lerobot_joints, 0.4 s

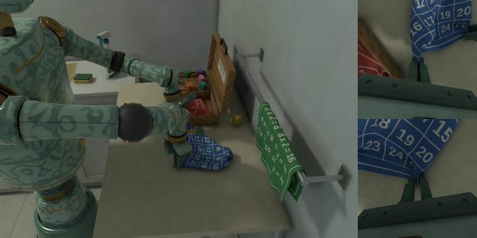R joints 88 2 -124 71 114 -65 62, 469 -11 14, 0 0 -100, 42 -91 0, 13. L joints 48 33 -56 96 83 -98 33, 493 151 58, 17 -19 -97, -72 -69 1, 3. Torso joints 400. Base. Camera 437 -788 805, 4 80 -60, 100 -8 -4
{"right_j1.pos": 88.3, "right_j2.pos": 1.6, "right_j3.pos": -123.8, "right_j4.pos": 70.8, "right_j5.pos": 113.7, "right_j6.pos": -65.4, "right_j7.pos": 62.4, "right_grip.pos": 12, "left_j1.pos": 48.0, "left_j2.pos": 33.1, "left_j3.pos": -56.0, "left_j4.pos": 95.8, "left_j5.pos": 82.8, "left_j6.pos": -98.2, "left_j7.pos": 32.8, "left_grip.pos": 2, "t1.pos": 399.7, "forward.pos": 0.0, "left.pos": 0.0, "turn_left.pos": 0.0}

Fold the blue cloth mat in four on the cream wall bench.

{"right_j1.pos": 88.1, "right_j2.pos": 1.7, "right_j3.pos": -123.8, "right_j4.pos": 70.7, "right_j5.pos": 113.6, "right_j6.pos": -65.3, "right_j7.pos": 62.3, "right_grip.pos": 6, "left_j1.pos": 48.0, "left_j2.pos": 33.0, "left_j3.pos": -56.0, "left_j4.pos": 95.7, "left_j5.pos": 82.8, "left_j6.pos": -98.2, "left_j7.pos": 32.8, "left_grip.pos": 4, "t1.pos": 399.6, "forward.pos": 0.0, "left.pos": 0.0, "turn_left.pos": 0.0}
